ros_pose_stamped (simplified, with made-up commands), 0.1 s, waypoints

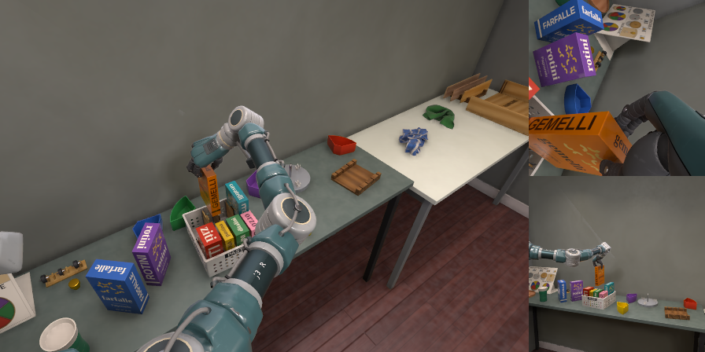R 691 -261 309, 47 12 -87, -22 98 2, 24, tips 15 25 124, 23 63 126, 7 64 125, -10 43 56, -22 42 51. Base. Camera -78 -241 921, 74 -20 -65, -26 -96 -1
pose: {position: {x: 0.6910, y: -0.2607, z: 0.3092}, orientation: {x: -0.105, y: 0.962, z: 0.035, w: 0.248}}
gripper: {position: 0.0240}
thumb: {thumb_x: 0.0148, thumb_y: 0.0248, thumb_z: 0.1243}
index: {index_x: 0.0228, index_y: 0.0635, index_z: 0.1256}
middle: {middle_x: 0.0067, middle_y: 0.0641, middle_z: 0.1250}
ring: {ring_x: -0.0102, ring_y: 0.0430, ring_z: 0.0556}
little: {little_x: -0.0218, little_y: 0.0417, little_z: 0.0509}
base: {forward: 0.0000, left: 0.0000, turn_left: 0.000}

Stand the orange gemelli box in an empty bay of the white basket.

pose: {position: {x: 0.6917, y: -0.2600, z: 0.2978}, orientation: {x: -0.101, y: 0.964, z: 0.033, w: 0.244}}
gripper: {position: 0.0096}
thumb: {thumb_x: 0.0171, thumb_y: 0.0438, thumb_z: 0.1192}
index: {index_x: 0.0219, index_y: 0.0521, index_z: 0.1218}
middle: {middle_x: 0.0055, middle_y: 0.0565, middle_z: 0.1223}
ring: {ring_x: -0.0096, ring_y: 0.0417, ring_z: 0.0564}
little: {little_x: -0.0211, little_y: 0.0408, little_z: 0.0519}
base: {forward: -0.0001, left: 0.0006, turn_left: 0.000}
